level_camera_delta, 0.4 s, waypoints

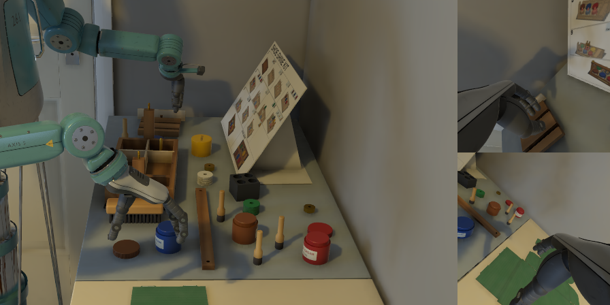R -112 636 1034, 0 100 0, 100 0 8, 96, tips 15 -12 123, 24 105 124, 6 106 125. L -117 711 1875, 0 100 0, 1 0 -100, 20, tips 15 -29 125, 24 -65 126, 6 -65 125. Base. Camera 800, 2 41 91, 100 -5 0

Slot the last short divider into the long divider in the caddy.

R500500500i500500500m500500500 L476514587501502500501t500500500i500500500m500500500 B500500500
